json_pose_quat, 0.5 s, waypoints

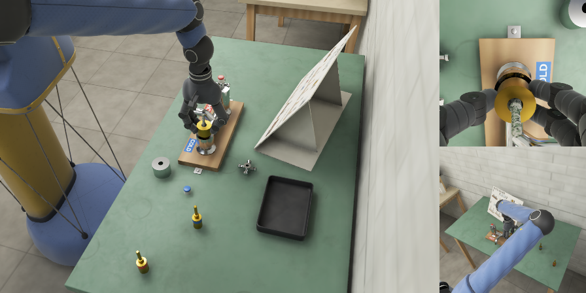R 744 -174 116, 0 0 -100, -99 16 0, 32, tips 0 -27 176, 15 27 178, -15 27 178. Base. Camera 977 -978 894, -16 68 -72, 98 20 -3
{"arm": {"position": [0.744, -0.174, 0.116], "rotation": [0.000, -0.647, 0.762, 0.001], "gripper": 0.032, "thumb": [0.000, -0.027, 0.176], "index": [0.015, 0.027, 0.178], "middle": [-0.015, 0.027, 0.178]}, "base": [0.000, 0.000, 0.000]}

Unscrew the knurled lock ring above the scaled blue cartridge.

{"arm": {"position": [0.744, -0.171, 0.116], "rotation": [0.004, -0.930, 0.368, 0.000], "gripper": 0.017, "thumb": [0.000, -0.002, 0.165], "index": [0.015, 0.007, 0.171], "middle": [-0.015, 0.008, 0.171]}}
